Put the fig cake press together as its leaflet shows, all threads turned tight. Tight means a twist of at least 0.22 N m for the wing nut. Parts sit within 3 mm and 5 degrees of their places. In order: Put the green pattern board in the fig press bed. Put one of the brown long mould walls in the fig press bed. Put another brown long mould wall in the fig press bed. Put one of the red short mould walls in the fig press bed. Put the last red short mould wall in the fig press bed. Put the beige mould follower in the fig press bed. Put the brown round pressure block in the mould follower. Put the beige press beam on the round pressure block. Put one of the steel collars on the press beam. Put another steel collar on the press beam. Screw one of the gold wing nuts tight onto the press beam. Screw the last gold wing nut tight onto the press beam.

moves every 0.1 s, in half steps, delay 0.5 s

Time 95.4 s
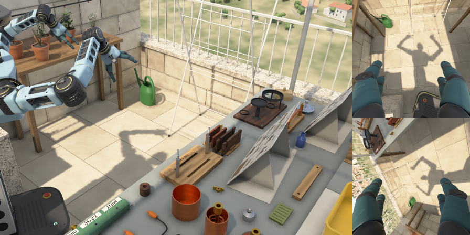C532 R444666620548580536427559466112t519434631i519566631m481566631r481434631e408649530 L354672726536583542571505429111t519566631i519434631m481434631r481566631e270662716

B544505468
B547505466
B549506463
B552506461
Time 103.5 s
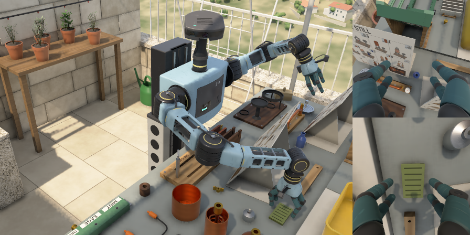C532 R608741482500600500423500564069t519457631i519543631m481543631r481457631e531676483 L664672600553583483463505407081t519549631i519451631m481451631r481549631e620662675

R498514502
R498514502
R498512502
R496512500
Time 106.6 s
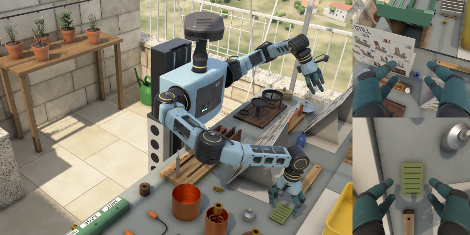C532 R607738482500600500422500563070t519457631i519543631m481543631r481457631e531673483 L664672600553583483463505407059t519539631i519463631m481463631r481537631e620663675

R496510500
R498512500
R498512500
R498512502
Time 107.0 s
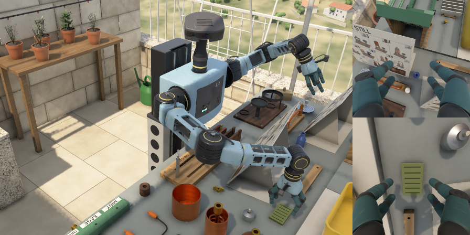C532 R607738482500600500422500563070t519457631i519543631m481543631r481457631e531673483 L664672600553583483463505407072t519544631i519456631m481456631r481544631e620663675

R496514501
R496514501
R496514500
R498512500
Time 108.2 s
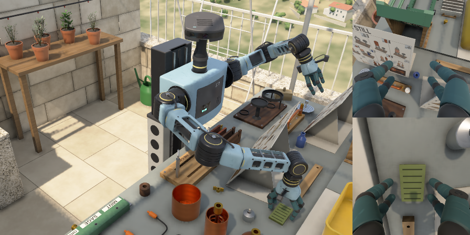C532 R607745482500600500422500563070t519457631i519543631m481543631r481457631e532676483 L664672600553583483463505407072t519544631i519456631m481456631r481544631e620663675

R496514500
R498510500
R498506500
hold
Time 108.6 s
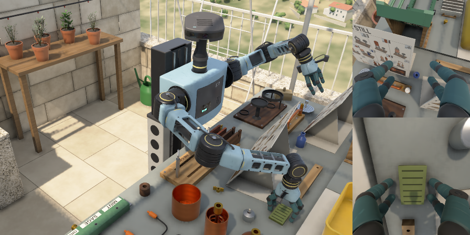C532 R607747482500600500422500563070t519457631i519543631m481543631r481457631e532678484 L664672600553583483463505407072t519544631i519456631m481456631r481544631e620663675

R498504500502500500500
Rm500501501
hold
hold
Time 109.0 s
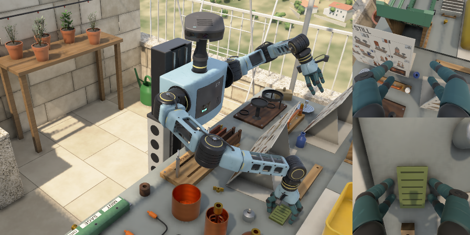C532 R607749482500600500422500563070t519457631i519543631m481543631r481457631e532678484 L664672600553583483463505407072t519544631i519456631m481456631r481544631e620662675

Rt500509500i500490500m500490500r500510500
Ri500485499m500485499r500515499
Rt500523496i500466493m500465493r500534493
Rt500535489i500452480m500451480r500548480
R496492500t500532490i500457481m500455481
R494466499t500524494i500464487m500463487r500536487
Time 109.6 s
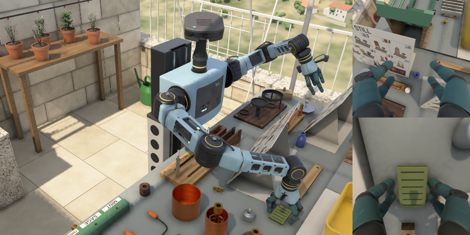C532 R607749482500600500423500563069t519457631i519543631m481543631r481457631e532678484 L664672600553583483463505407072t519544631i519456631m481456631r481544631e620662675

R480434496t500521496i500468490m500467490r500532490
R449408492t500519496i500471491m500470491r500529491
R415398485t500517497i500472492m500471492r500528492
R391400482i500473493m500472493r500527493
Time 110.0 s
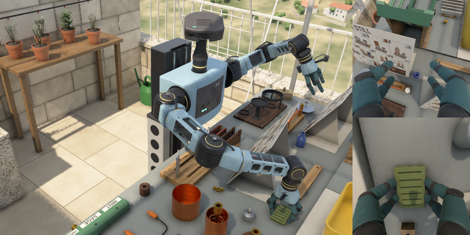C532 R607749482500600500422500563050t519466630i519532630m481534631r481467630e532678484 L664672600553583483463505407072t519544631i519456631m481456631r481544631e620663675

R382404479
R376410478
R373412480502502502500t500517497i500473492
R372416480
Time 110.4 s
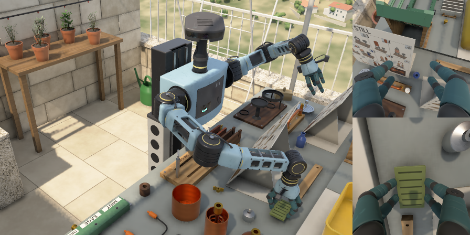C532 R600736481500600500422500563051t519466630i519533631m481534631r481467630e524672478 L664672600553583483462505407072t519544631i519456631m481456631r481544631e620663675

R372418480
R370424478
R379436481
R399460483
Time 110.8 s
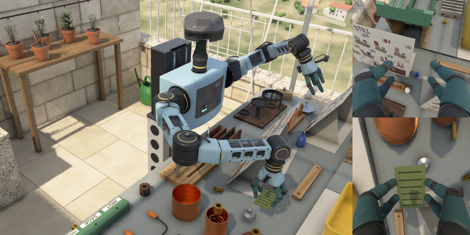C532 R583721478501600500423501563051t519466630i519533631m481534631r481467631e503666472 L664672600553583483462505407072t519544631i519456631m481456631r481544631e620663675

R427482489
R458494495
hold
hold
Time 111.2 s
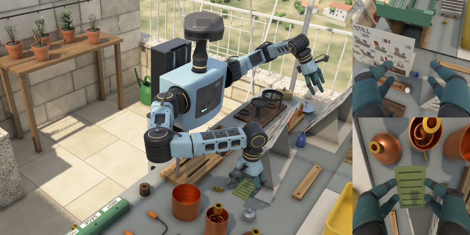C532 R561708474501600500423501564051t519466630i519533631m481534631r481467631e482663472 L664672600553583483463505407072t519544631i519456631m481456631r481544631e620663675

hold
hold
hold
R498500500
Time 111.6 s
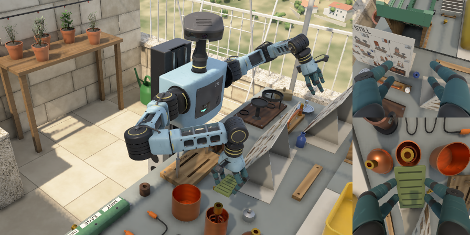C532 R549704472500600500423500564051t519466630i519533631m481534631r481467631e473664474 L664672600553583483463505407072t519544631i519456631m481456631r481544631e620662675

B496502500
B488507501
B478512501
B469518501
B460523502
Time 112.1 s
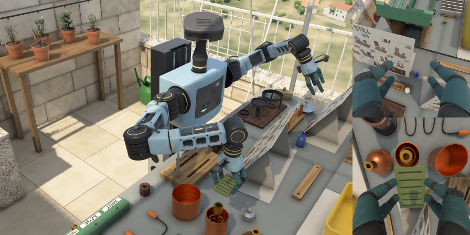C532 R549704472500600500423500564051t519466630i519533631m481534631r481467631e474664474 L664672600553583483463505407072t519544631i519456631m481456631r481544631e620662675

B453526502
B448529502
B445531502
B443533503
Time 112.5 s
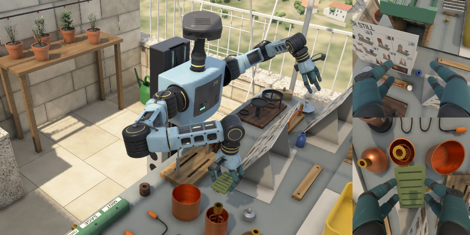C532 R545704483500600501423499564051t519466630i519533631m481534631r481467631e470664483 L659672611553583483463505407072t519544631i519456631m481456631r481544631e617663684

B442532503
B444531502
B447530502
B452527502
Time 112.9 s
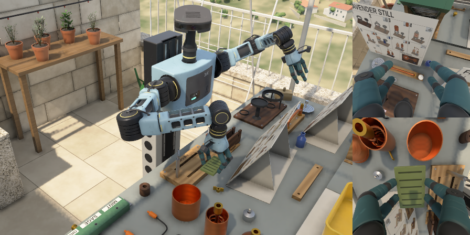C532 R537704505500600501423500563051t519466630i519533631m481534631r481467631e462664506 L651672634553583484463505407072t519544631i519456631m481456631r481544631e607663709

B459523502
B468518501
B476513501
B486508501
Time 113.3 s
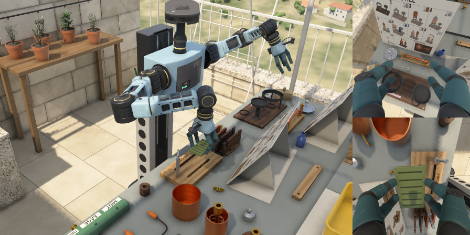C532 R527704534500600500422500563051t519466630i519533631m481534631r481467631e453664532 L640672664553583484464505407072t519544631i519456631m481456631r481544631e597662735

hold
hold
R503528494 Lt500498500i500502500m500502500r500498500 B500500500
R502554498500502500500 Lt500493500i500506500m500506500r500494500
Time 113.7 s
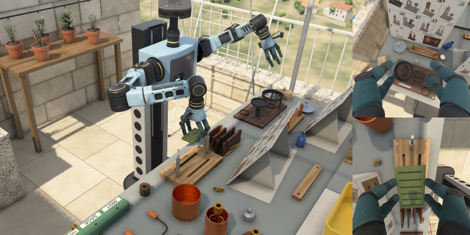C532 R522704549500600500422500562051t519466630i519533631m481534631r481467631e447664547 L634672679553583484465505407072t519544631i519456631m481456631r481544631e590662751

R502588502500504500500 Lt500492499i500513499m500513499r500487499
R504610500500506500500 Lt500497500i500504500m500504500r500496500
R506626497500506500500 Lt500495500i500505500m500505500r500495500
R507626495500506498500 Lt500489499i500514498m500514498r500486498
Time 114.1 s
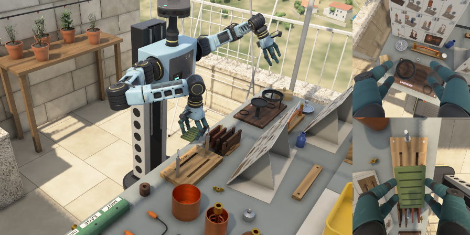C532 R522706548500600501422499562051t519466630i519533631m481534631r481467631e447664549 L635672678553583484465505407072t519544631i519456631m481456631r481544631e589662753

R504606497500504498500 Lt500477495i500532491m500532491r500468491
R502580498 Lt500494499i500509499m500509499r500491499
R500546500 Lt500507502i500491502m500491502r500509502
Lt500512503i500482504m500482504r500518504
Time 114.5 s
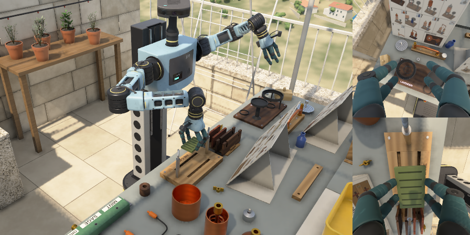C532 R523726548499600501424499565051t519466630i519533631m481534631r481467631e447668549 L634672679553583484465505407055t519536631i519464631m481464631r481535631e589662753

hold
hold
hold
R498504500500502500500
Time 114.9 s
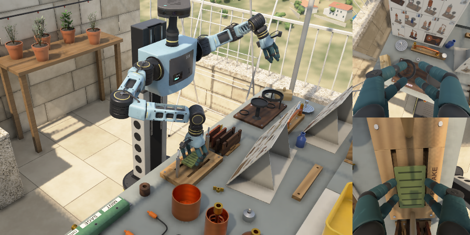C532 R524739548499600501425499566051t519466630i519533631m481534631r481467631e449672548 L634672679553583484465505407030t519526630i519479629m481479629r481521629e589662753

R498508500
R498514500
R498516500
R498514502
R498510502
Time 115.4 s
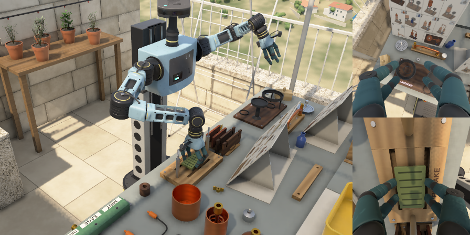C532 R524739548500600501425499566051t519466630i519533631m481534631r481467631e448673548 L634672679553583484465505407050t519533631i519467631m481467631r481533631e589662753

hold
hold
hold
Rt500508499i500486497m500485497r500514497
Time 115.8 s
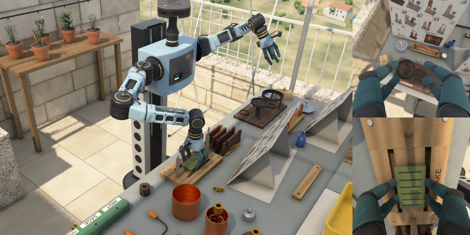C532 R524742547500600501425499566051t519466630i519533631m481534631r481467631e449673548 L634672679553583484465505407050t519533631i519467631m481467631r481533631e589662753

Rt499500500i500501500m500501500r500501500
Rt500498500i500502500m500502500r500498500
Rt500496500i500504500m500504500r500496500
Ri500503500m500503500r500496500
Rt500497500
Ri500502500r500497500
Rt500497500i500503500m500503500
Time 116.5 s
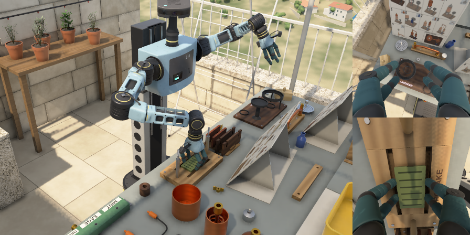C532 R524743547500600501425499566056t519463630i519535631m481537631r481465631e449674548 L634672679553583484465505407050t519533631i519467631m481467631r481533631e589662753

Rt500496500r500496500
Ri500504500
Rt500495500m500504500r500495500
Ri500505500
Rm500505500r500495500
Rt501494500i500506500r500494500
hold
Rm500506500r500493500
Rt500494500i500503500m500501500
Ri500499500m500498500
R500492498i500498500
R500476498i500498500
R500462498t500498500i500499500r500496500
